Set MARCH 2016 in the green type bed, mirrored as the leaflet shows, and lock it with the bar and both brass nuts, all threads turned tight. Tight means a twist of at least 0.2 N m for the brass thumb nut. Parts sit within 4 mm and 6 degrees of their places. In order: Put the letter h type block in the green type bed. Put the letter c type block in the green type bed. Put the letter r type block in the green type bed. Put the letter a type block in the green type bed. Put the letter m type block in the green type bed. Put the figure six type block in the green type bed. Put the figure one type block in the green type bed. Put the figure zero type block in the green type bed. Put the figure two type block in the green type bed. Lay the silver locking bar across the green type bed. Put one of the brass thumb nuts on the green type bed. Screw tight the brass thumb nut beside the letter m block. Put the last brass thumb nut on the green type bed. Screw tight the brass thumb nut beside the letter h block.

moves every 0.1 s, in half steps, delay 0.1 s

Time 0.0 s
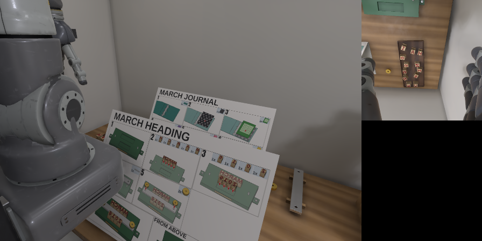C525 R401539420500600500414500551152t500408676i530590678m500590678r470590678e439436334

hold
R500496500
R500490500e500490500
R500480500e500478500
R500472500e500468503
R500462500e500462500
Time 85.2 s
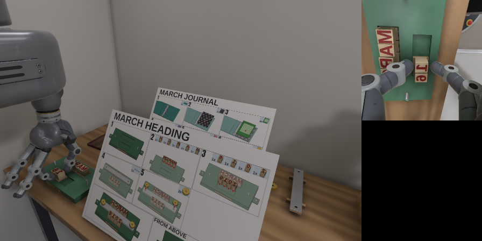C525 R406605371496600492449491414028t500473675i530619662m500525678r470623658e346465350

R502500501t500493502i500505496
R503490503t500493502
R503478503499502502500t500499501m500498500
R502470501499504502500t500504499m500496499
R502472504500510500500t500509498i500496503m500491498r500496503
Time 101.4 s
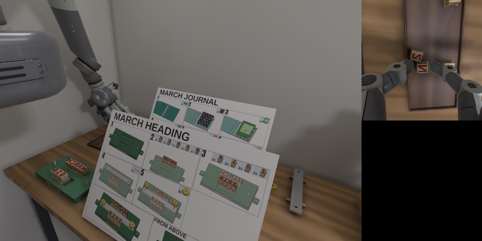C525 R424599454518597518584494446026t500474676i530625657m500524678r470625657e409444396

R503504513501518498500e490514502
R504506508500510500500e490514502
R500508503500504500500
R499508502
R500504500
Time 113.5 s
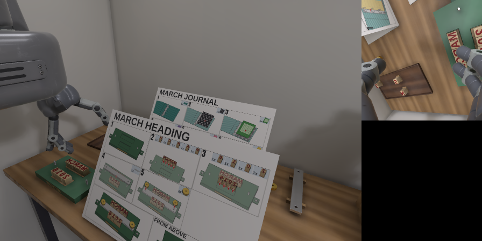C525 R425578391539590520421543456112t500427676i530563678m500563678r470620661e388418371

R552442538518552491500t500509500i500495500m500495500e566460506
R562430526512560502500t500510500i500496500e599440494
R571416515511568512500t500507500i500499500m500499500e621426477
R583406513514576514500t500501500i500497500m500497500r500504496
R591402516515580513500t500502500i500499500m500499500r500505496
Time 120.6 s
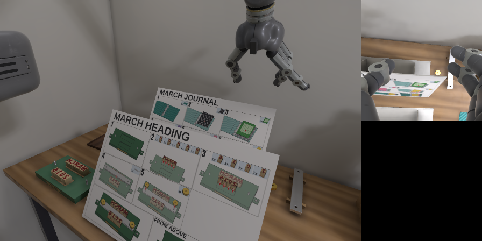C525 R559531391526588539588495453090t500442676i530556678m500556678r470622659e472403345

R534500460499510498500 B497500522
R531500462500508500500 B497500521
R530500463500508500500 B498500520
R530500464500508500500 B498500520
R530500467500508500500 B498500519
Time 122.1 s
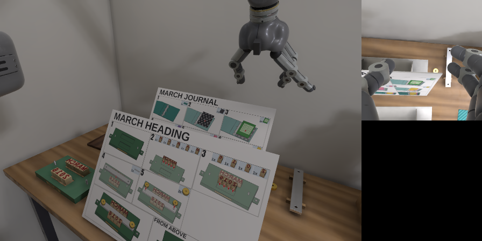C525 R562531388527588539587495451090t500442676i530556678m500556678r470622659e470406345

R512498484500504500500 B499500506
R509498487 B499500504
R506500490500502500500 B500500502
R506500492
R505500497500502500500 B499500500
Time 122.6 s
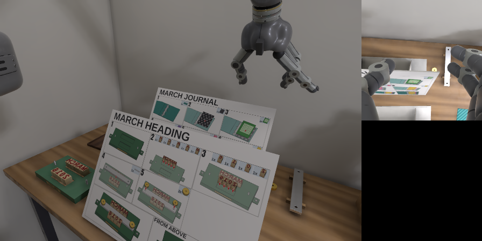C525 R563531387528588538586495450090t500442676i530556678m500556678r470622659e470406345

R504500501 B497500500
R501498506 B494500500
R499498515 B491500500
R497500521 B489500500
R496500524 B488500500
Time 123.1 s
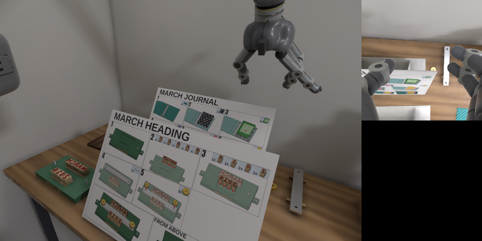C525 R564531386528588538586495449090t500442676i530556678m500556678r470622659e470407343

R497500528 B487500500
R499500529 B486500500
R497500530 B485500500
R497500528 B485500500
R497498528 B486500500
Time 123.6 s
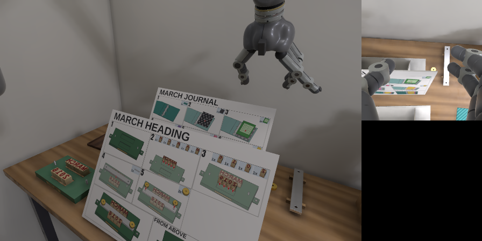C525 R564532386528588538586495449090t500442676i530556678m500556678r470622659e469409340

R496500526 B488500500
R497502521e492510518 B489500500
R498500517e492508516 B491500500
R499498513e496504507 B494500500
R500498508 B496500500
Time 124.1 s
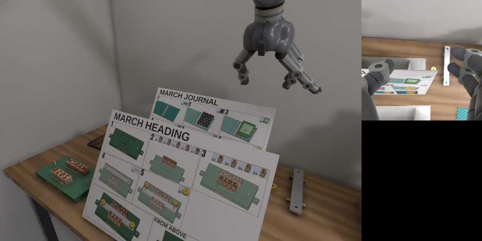C525 R564532386528588538586495449090t500442676i530556678m500556678r470622659e468411338

hold
R498500500
B500500498
R496500501 B500500497
R497500503 B500500495
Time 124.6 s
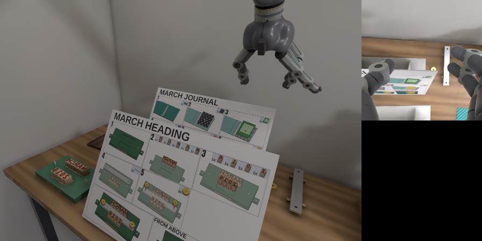C525 R564531385528588538586495449090t500442676i530556678m500556678r470622659e468411337

R495500505500498500500 B500500494
R496500507 B500500494
R492500510500498500500 B500500493
R489500511 B500500491
R487500512500498500500 B500500490
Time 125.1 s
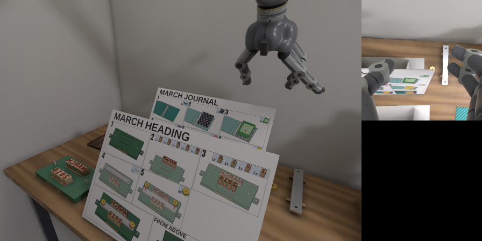C525 R565531384528588538585495448090t500442676i530556678m500556678r470622659e469411336

R488500516500496500500 B500500490
R485500519500496500500 B500500489
R483500520500496500500 B500500487
R481498520500496500500 B500500486
R480498523500494500500 B500500486
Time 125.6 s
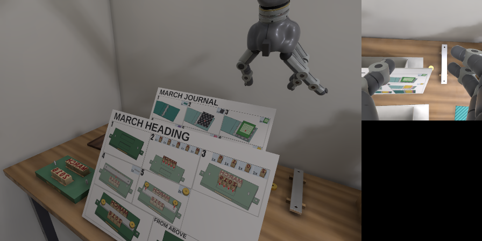C525 R566532383529588537585495447090t500442676i530556678m500556678r470622659e470411336

R477500527500494500500 B500500485
R476500527500494500500 B500500484
R477500530500494500500 B500500483
R475500531500494500500 B500500482
R474500532500494500500 B500500481
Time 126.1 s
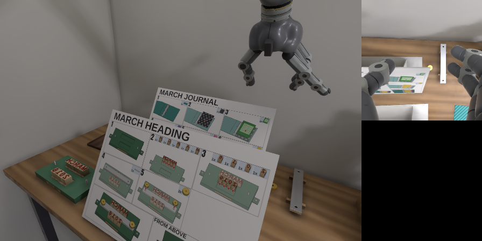C525 R567531382529588537585495447090t500442676i530556678m500556678r470622659e471410335

R470500533500494500500 B500500481
R470500537500492500500 B500500481
R469500538500492500500 B500500480
R467500539500492500500 B500500479
R467500538500492500500 B500500478
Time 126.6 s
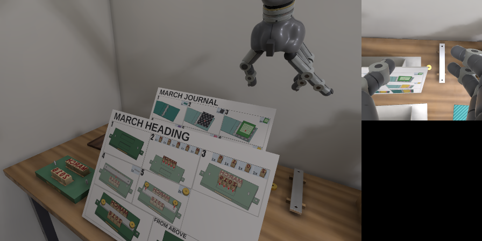C525 R568531381530588537584494446090t500442676i530556678m500556678r470622659e472409333

R468498538501492502500 B500500477
R467498540501492502500 B500500477
R465500544500492500500 B500500477
R462500547500490500500 B500500477
R462500546500490500500 B500500476
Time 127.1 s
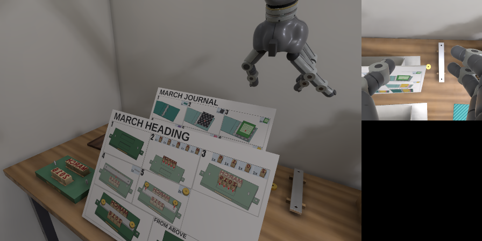C525 R568531379530588537584495445090t500442676i530556678m500556678r470622659e474409332

R462500545500490500500 B501500476
R462500545500490500500 B500500476
R462500547500490500500 B500500476
R460500544500492500500 B500500475
R461500545500492500500 B500500475
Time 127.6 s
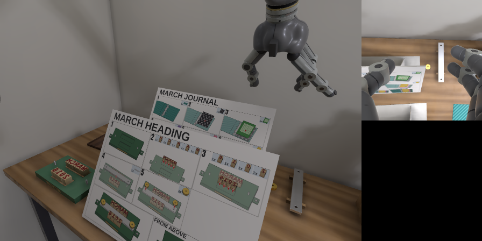C525 R569531379530588537584495445090t500442676i530556678m500556678r470622659e476407330

R462500549500490500500 B500500475
R460500549500490500500 B500500476
R459500548500490500500 B500500476
R462500548500490500500 B500500476
R461498547501490502500 B500500475
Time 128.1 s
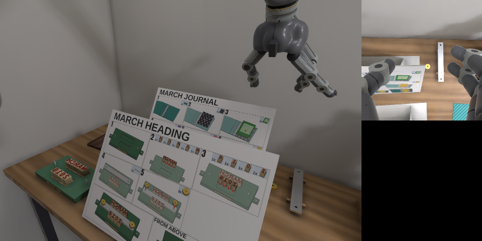C525 R569532379530588536583494445090t500442676i530556678m500556678r470622659e476407329

R462498548501490501500 B500500476
R462500547500490500500 B500500477
R461500546500490500500 B500500477
R461500546500492500500 B500500477
R464500543500492500500 B500500477
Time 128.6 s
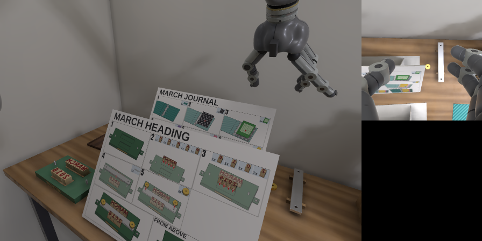C525 R569531379530588537584495445090t500442676i530556678m500556678r470622659e478406328

R464500545500490500500 B500500478
R464500543500490500500 B500500479
R462500544500492500500 B500500479
R466500542500492500500 B500500480
R468500541500492500500 B500500481
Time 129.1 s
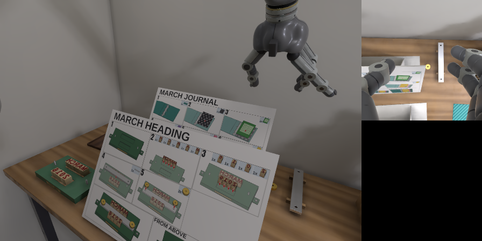C525 R569531379530588537583494445090t500442676i530556678m500556678r470622659e478405326

R468500538500492500500 B500500481
R468500536500492500500 B500500481
R470500535500492500500 B500500483
R472500536502492501500 B500500484
R472500537502492501500 B500500484
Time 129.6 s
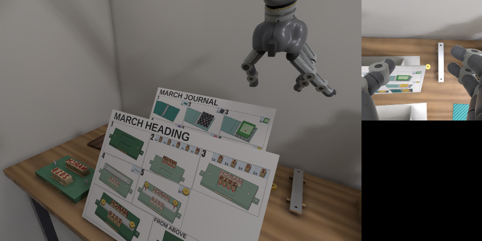C525 R568531380530588537584494446090t500442676i530556678m500556678r470622659e479405325

R473498533500494500500 B500500485
R476498530500494500500 B500500486
R475500529500494500500 B500500487
R479500527500494500500 B500500488
R480500525500494500500 B500500490
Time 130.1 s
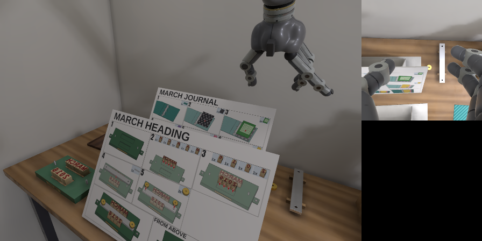C525 R567531381529588537584495446090t500442676i530556678m500556678r470622659e480405325

R481500524500496500500 B500500490
R481500521500496500500 B500500491
R485500519500496500500 B500500492
R486498517500496500500 B500500494
R487500516 B500500495
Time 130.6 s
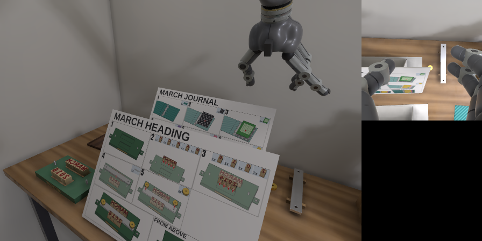C525 R567532382529588537585495447090t500442676i530556678m500556678r470622659e480405325

R488500514500498500500 B500500495
R492500511500498500500 B500500496
R493500508500498500500
R493500508 B500500499
R493498508500498500500
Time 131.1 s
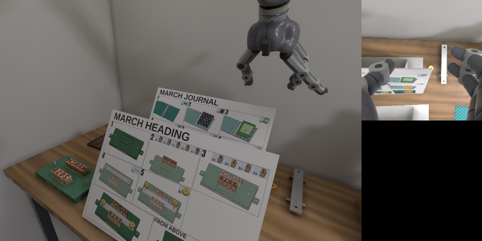C525 R566532383529588537585494447090t500442676i530556678m500556678r470622659e479405325

R495498504
hold
R500500500
hold
hold
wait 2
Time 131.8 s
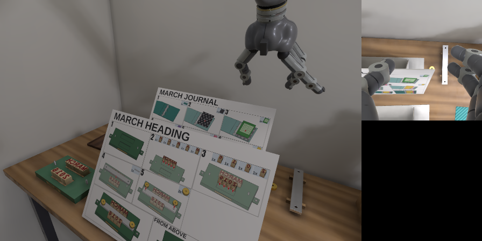C525 R565531384529588538585494448090t500442676i530556678m500556678r470622659e479405325

R500498500
Re492506498
Re488512498
Re486516497
Re486516497
Re483520498
Re482522495
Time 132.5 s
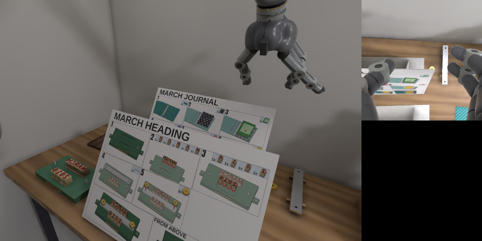C525 R565531384529588538585494448090t500442676i530556678m500556678r470622659e476408325

Re480524494
Re480526494
Re480528494
Re481528492
Re483528493
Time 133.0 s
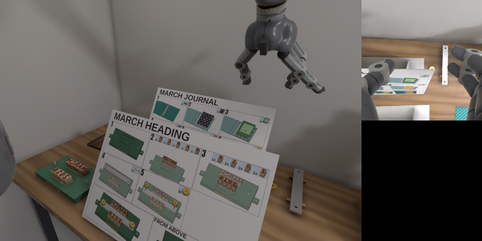C525 R565531384529588538585494448090t500442676i530556678m500556678r470622659e471415323

Re483528493
Re486530492
Re486530492
Re488528493
Re490524493
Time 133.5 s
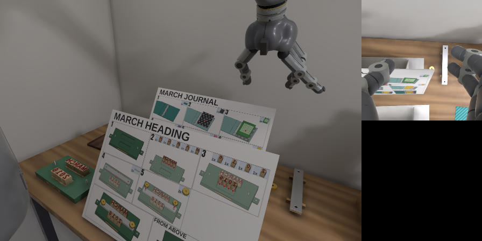C525 R565531384529588538585494448090t500442676i530556678m500556678r470622659e466423321

Re492520494
Re493518496
R500502500
Re498510499
hold
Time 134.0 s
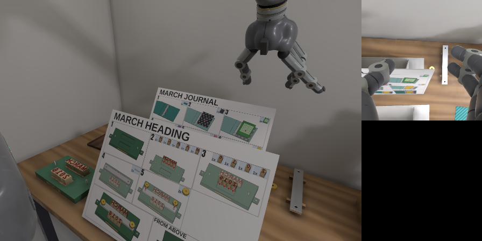C525 R565531384529588538585494448090t500442676i530556678m500556678r470622659e464428319

hold
hold
hold
R513508500t500504500i500495500m500495500r500503498
R529516502500502500500t500511500i500488500m500488500
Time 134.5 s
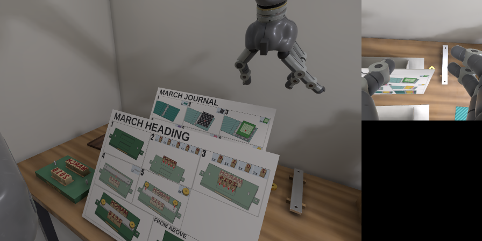C525 R565531384529588538585494448090t500442676i530555678m500555678r470622659e464428319

R557530503500506500500t500511500i500488500m500488500
R582544503500508500500t500511500i500488500m500488500
R606564505500508500500t500511500i500488500m500488500
R621580504500506500500t500512500i500488500m500488500
R614602500503502499500t500512500i500495500m500495500
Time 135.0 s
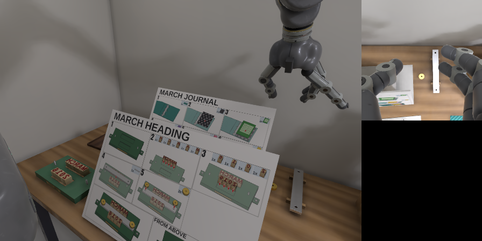C525 R586544385530589535582494444057t500457676i530537678m500537678r470625657e478440327

R594620494505500498500t500506500i500495500m500495500
R559636488509496496500i500499500m500499500
R528642486513492493500t500503499i500496500m500496500r500499501
R515628485511494492500i500498500m500498500r500501500
R513604484509498491500t500505499i500497499m500497499r500499501
